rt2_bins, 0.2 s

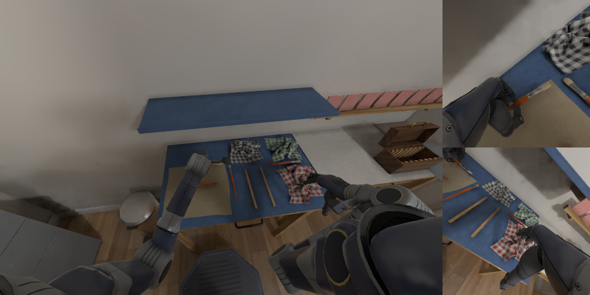R 277 -385 921, 0 0 -100, 100 0 0, 96, tips 15 -12 123, 21 106 124, 4 106 125, -13 107 122, -28 104 102. L 530 7 830, 7 0 -100, -100 0 -7, 1, tips 18 -34 106, 19 -56 108, 6 -45 64, -10 -41 58, -22 -41 52. Base. Head -9 49. Camera 110 -13 1442, 65 -10 -75, -15 -99 0

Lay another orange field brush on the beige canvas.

0 128 128 128 128 128 128 0 128 128 128 128 128 128 128 128 128 128 128 128 128 128 128 113 134 129 128 128 127 255 128 128 128 128 128 128 128 128 128 128 128 128 128 128 128 128 128 128 128 128
